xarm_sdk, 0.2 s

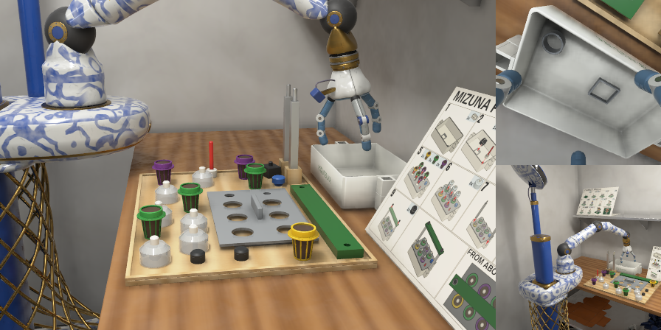R 669 -247 134, 20 0 -98, 2 100 0, 121, tips 0 -69 146, 60 34 147, -59 34 147. Base. Camera 278 -1319 394, 14 95 -28, 99 -15 0
arm.set_servo_cartesian([668.6, -246.6, 133.7, 179.9, 11.5, 179.0])
arm.set_gripper_position(725)
arm.move_thumb(0.0, -69.1, 146.4)
arm.move_index(59.6, 34.1, 146.8)
arm.move_middle(-58.9, 34.0, 146.8)
base.move(0.0, 0.0, 0.0)

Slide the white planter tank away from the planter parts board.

arm.set_servo_cartesian([693.8, -222.0, 120.4, 180.0, 12.5, 179.0])
arm.set_gripper_position(728)
arm.move_thumb(0.0, -69.3, 146.3)
arm.move_index(60.0, 34.2, 146.7)
arm.move_middle(-59.2, 34.2, 146.8)
base.move(0.1, 0.2, 0.0)
